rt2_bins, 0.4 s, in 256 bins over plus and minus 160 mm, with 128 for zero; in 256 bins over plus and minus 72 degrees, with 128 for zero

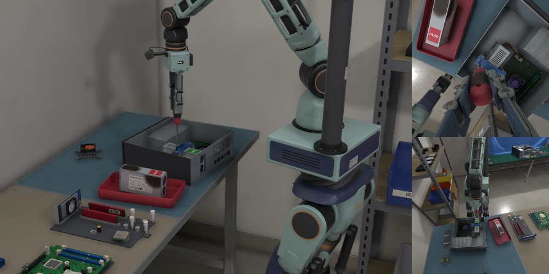R 476 107 256, 0 1 -100, 85 -53 0, 29. Base. Camera -775 1574 945, 56 -73 -38, -79 -61 0

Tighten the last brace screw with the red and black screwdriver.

0 127 127 132 128 128 71 219 128 128 128
